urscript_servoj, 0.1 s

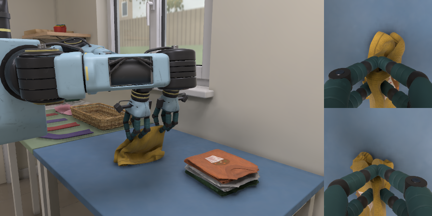R joints 93 31 -97 80 -78 74 -39, 548 -93 117, 2 24 -97, -7 -97 -24, 0, tips 18 -5 131, 19 5 132, -19 8 130, -19 -10 130. L joints 102 -12 -106 71 -76 90 166, 414 -83 118, 1 24 -97, 7 97 24, 0, tips 19 5 131, 19 -4 132, -19 -10 130, -19 8 130. Torso joints 639. Base. Camera -124 -758 392, 69 69 -21, 71 -70 1
servoj([1.6232, 0.5414, -1.6922, 1.3940, -1.3605, 1.2924, -0.6828]) # right
rq_move(255) # right
set_thumb([0.018, -0.005, 0.131]) # right
set_index([0.019, 0.005, 0.132]) # right
set_middle([-0.019, 0.008, 0.130]) # right
set_ring([-0.019, -0.010, 0.130]) # right
servoj([1.7801, -0.2100, -1.8486, 1.2466, -1.3258, 1.5772, 2.9021]) # left
rq_move(255) # left
set_thumb([0.019, 0.005, 0.131]) # left
set_index([0.019, -0.004, 0.132]) # left
set_middle([-0.019, -0.010, 0.130]) # left
set_ring([-0.019, 0.008, 0.130]) # left
set_torso([0.639])
set_base([0.000, 0.000, 0.0000])

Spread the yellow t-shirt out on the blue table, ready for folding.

servoj([1.6231, 0.5348, -1.6916, 1.3866, -1.3598, 1.2936, -0.6842]) # right
set_thumb([0.018, 0.018, 0.117]) # right
set_index([0.019, -0.030, 0.107]) # right
set_middle([-0.019, -0.020, 0.111]) # right
set_ring([-0.019, 0.020, 0.111]) # right
servoj([1.7799, -0.2060, -1.8503, 1.2497, -1.3273, 1.5751, 2.9017]) # left
set_thumb([0.019, -0.018, 0.117]) # left
set_index([0.019, 0.030, 0.107]) # left
set_middle([-0.019, 0.019, 0.112]) # left
set_ring([-0.019, -0.021, 0.111]) # left
set_base([0.000, 0.000, 0.0003])
